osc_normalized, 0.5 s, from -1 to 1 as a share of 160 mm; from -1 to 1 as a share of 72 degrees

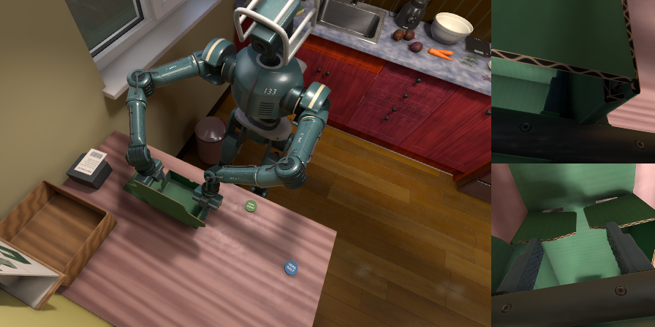R 542 -173 84, -1 12 -99, -99 -14 -1, 70. L 526 39 22, 48 6 -87, -10 99 1, 12. Base. Camera 797 298 1047, -49 -20 -85, -52 85 9

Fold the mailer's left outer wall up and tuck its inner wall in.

[0.000, 0.000, 0.000, 0.000, 0.000, 0.000, -0.28, 0.001, -0.013, 0.052, 0.002, 0.004, -0.003, 0.85, 0.000, 0.000, 0.000]
